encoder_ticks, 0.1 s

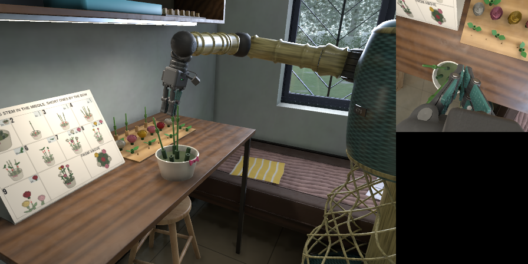R joints 98 41 87 98 -94 -83 94, 826 -152 213, 23 2 -97, -58 -80 -16, 4. Torso joints 613. Camera 839 855 493, -11 -93 -34, -99 11 2
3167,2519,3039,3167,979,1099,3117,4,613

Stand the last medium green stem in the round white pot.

3165,2518,3037,3167,977,1103,3119,0,613
